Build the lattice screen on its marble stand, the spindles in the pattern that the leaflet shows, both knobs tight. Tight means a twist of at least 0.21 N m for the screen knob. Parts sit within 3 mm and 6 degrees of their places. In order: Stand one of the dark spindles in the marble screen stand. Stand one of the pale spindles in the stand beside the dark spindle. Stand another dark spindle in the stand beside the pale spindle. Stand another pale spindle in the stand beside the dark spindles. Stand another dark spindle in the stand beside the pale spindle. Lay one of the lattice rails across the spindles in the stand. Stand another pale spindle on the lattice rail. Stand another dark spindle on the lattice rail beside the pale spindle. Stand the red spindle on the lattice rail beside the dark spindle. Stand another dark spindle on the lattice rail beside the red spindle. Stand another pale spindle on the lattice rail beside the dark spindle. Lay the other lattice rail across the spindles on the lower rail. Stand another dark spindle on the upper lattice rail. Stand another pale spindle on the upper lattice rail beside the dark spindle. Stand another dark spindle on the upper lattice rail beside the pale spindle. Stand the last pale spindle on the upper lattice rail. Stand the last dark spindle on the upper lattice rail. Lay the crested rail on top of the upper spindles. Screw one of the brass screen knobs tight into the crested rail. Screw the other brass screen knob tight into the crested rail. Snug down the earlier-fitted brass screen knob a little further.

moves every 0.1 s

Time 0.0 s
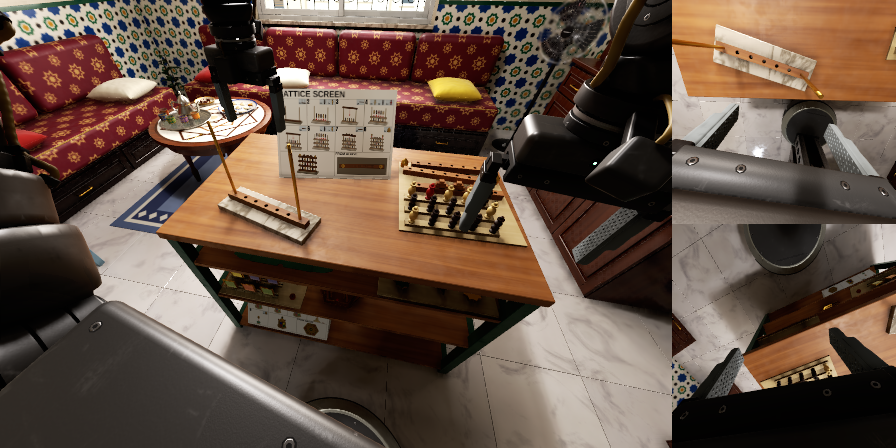C547 R552555293500600500408500540110e584466235 L458556371500600500592500460110e418486322 E523547

hold
R500497500 L500497500
R500490500e500491500 L500490500e500491500
R500482500e500482500 L500482500e500482500
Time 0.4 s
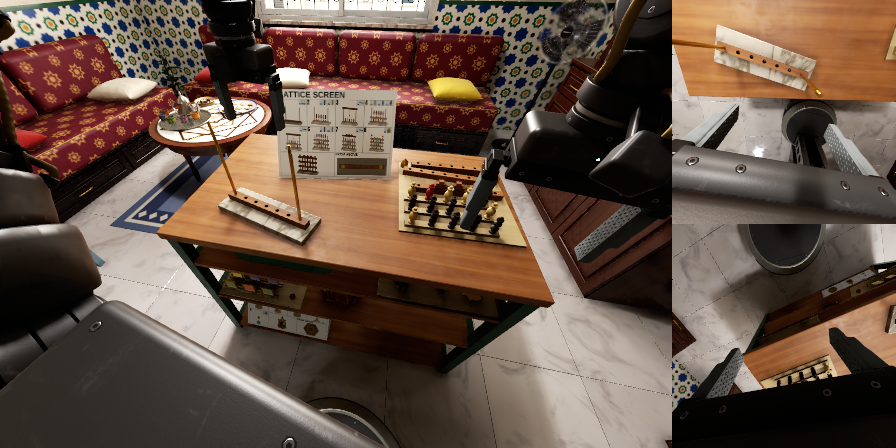C547 R552555293500600500408500540110e584467235 L458555371500600500592500460110e418487322 E523547

R500478499e500476501 L500478499e499477501
R500482499e500480501 L500481499e499480501
R500490500e501488501 L500489500e499488501
hold
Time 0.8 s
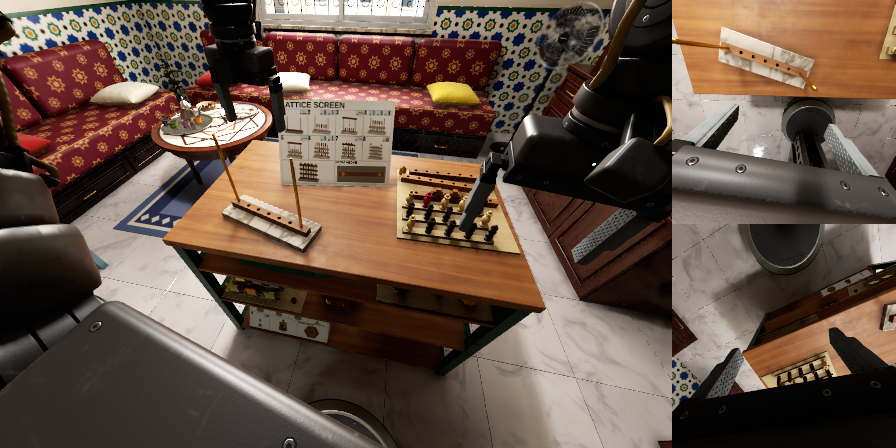C547 R552556294500600500408500540110e584466236 L458556371500600500592500460110e418486323 E523547

hold
R500499500
hold
R500499499
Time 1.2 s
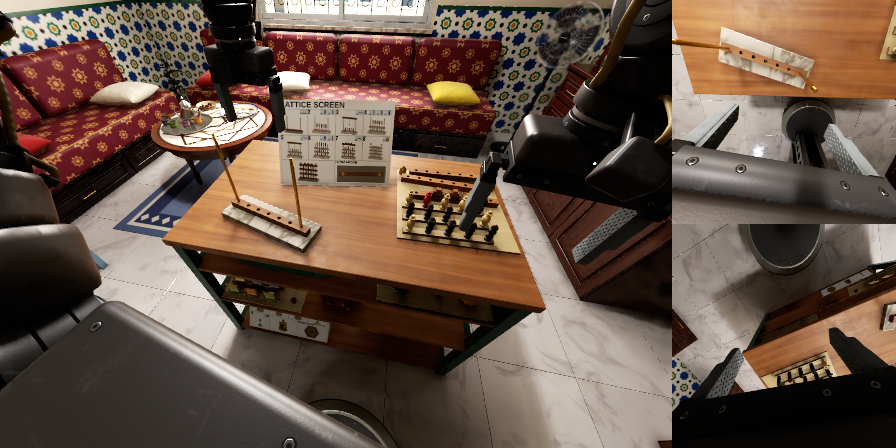C547 R552556294500600500408500540110e584466235 L458556371500600500592500460110e418486322 E523547

hold
hold
R500500501500502502500
R500500501500503504500
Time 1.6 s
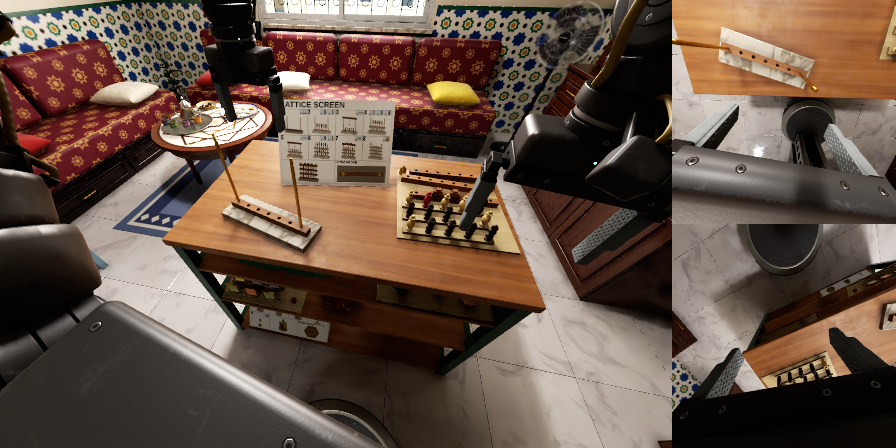C547 R552556294499600500409499542110e585466235 L458556371500600500592500460110e418486322 E523547

R501501501499505506500e519508505
R502501502499506507500
R502501503498508509500e529514507
R503501504498510510500e534518507
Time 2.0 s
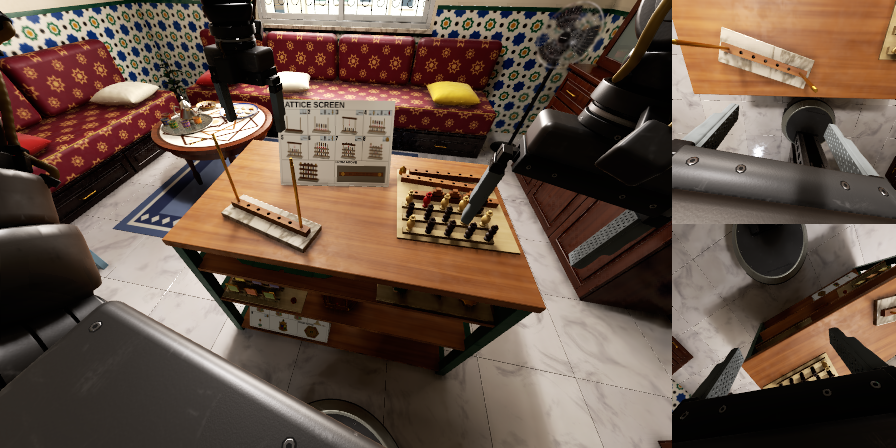C547 R553556295488599499414490550110e593470237 L458556371500600500592500460110e418486322 E523547

R504501505497512512500e540522508
R507502505497514513500e543526506
R510502505496516515500e546530504
R514503505494518516500e548535502
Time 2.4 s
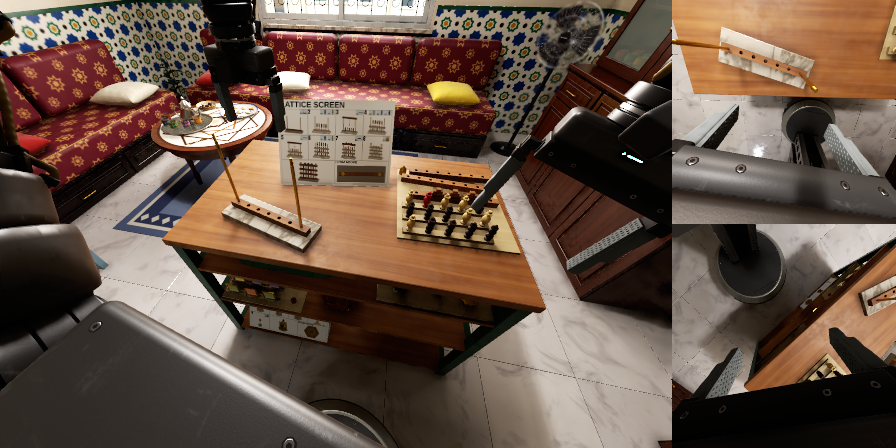C547 R556557297469595498429478567110e610480240 L458556371500600500592500460110e418486322 E523547

R518504506493520517500e550541499
R523506506492522518500e551548496
R527508505490525518500e549551490
R533511504488527518500e548555485
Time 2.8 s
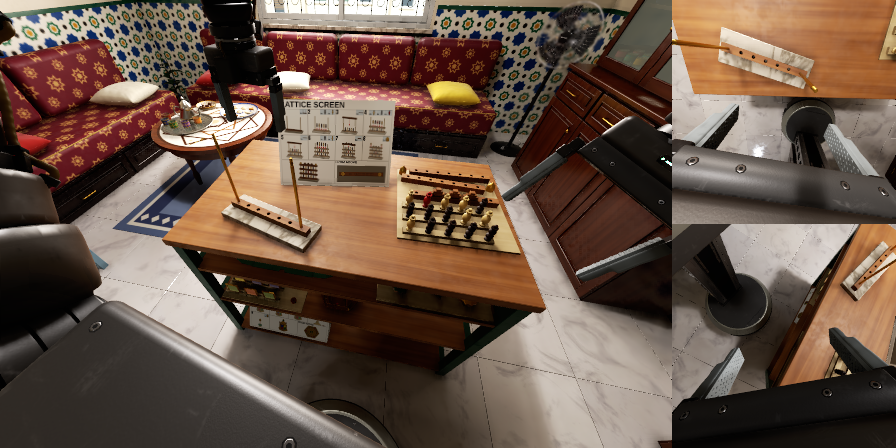C547 R565559299447585501460474588110e630497238 L458556371500600500592500460110e418486322 E523547

R538515502486529519500e545559479
R543518499485530519500e541560471
R549523494483532518500e536561464
R554527489481534518500e531561455
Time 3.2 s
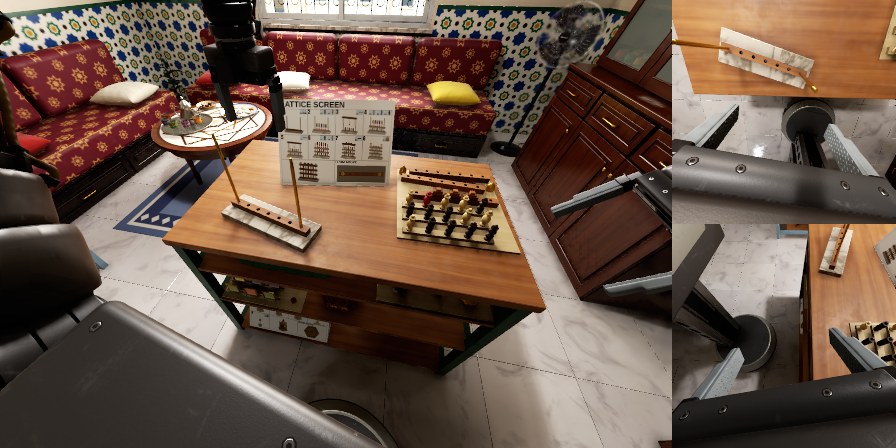C547 R583567298429570511506490599110e646521227 L458556371500600500592500460110e418486322 E523547

R557532483479535518500e524559449
R560535476477536518500e517553441
R561537468476536516500e508546438
R561539458474537515500e500538433
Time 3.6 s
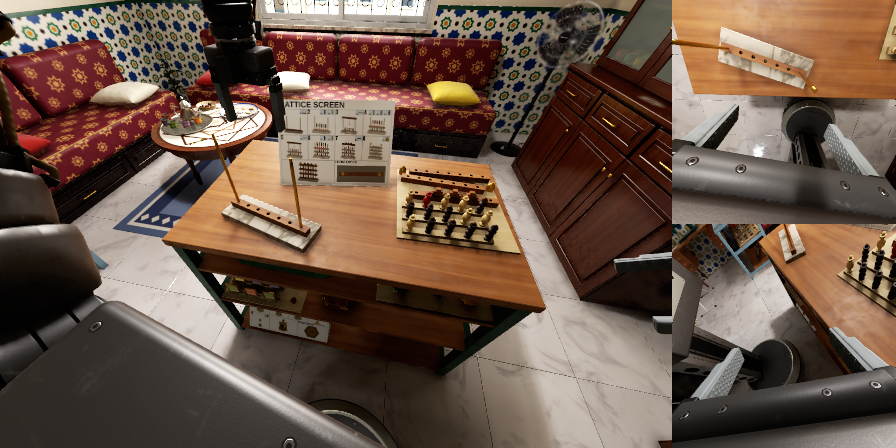C547 R607581287423558529551528581110e654543204 L458556371500600500592500460110e418486322 E523547

R560539449473537515500e495530429
R558537440473537514500e487520428
R555534433473537513500e480513429
R551530425472538511500e474501429
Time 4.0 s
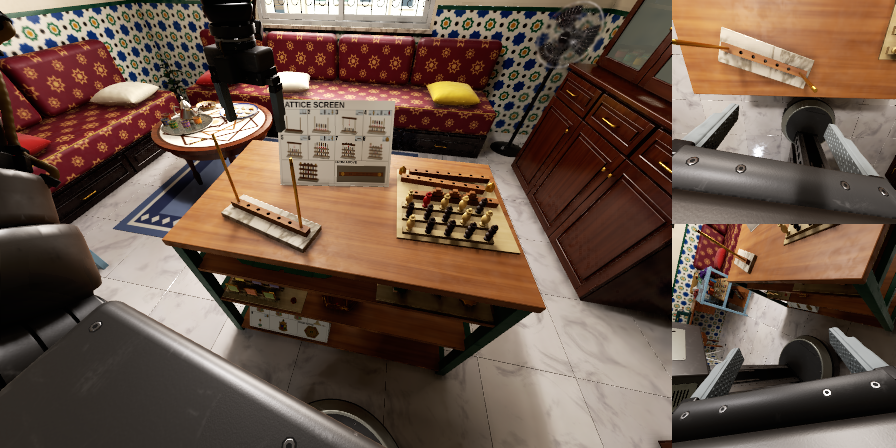C547 R630596263432557546572562530110e649552176 L458556371500600500592500460110e418486322 E523547

R546524419471537510500e471490434
R540518415472536508500e465477440
R535513413473534505500e463470448
R531508414474531502500e464464456
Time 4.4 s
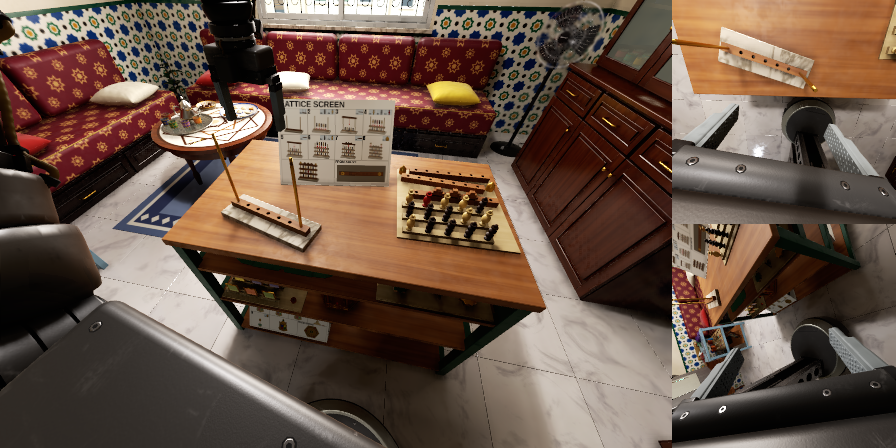C547 R646602228450569552565570469110e635545151 L458555371500600500592500460110e418486322 E523547

R527507415476528498500e464459466
R523505421478523495500e467456476
R519504428479518492500e471457485
R517502434481513491500e475458493
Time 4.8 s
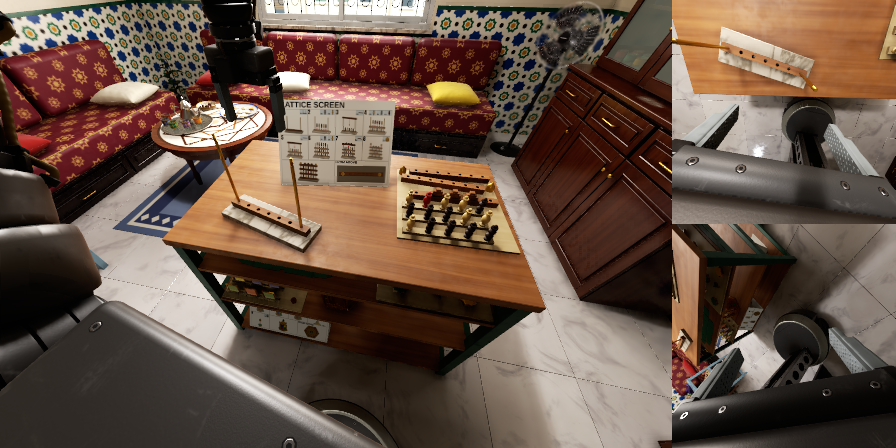C547 R654604197470586541553551432110e622528140 L458556371500600500592500460110e418486323 E523547

R516500439482508489500e479459499
R515497443483506489500e481460504
R513494449484504490500e484464506
R511492454486503491500e486468508
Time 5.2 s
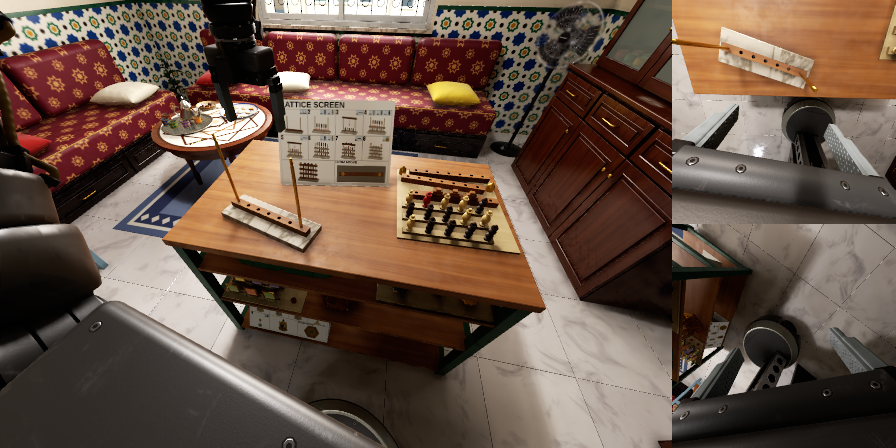C547 R660603175485597522552526419110e614513140 L458556371500600500592500460110e418486322 E523547

R510490459487501491500e487471509
R509489464488501492500e489474510
R508488469489501493500e491477510
R506488475491500494500e493481510
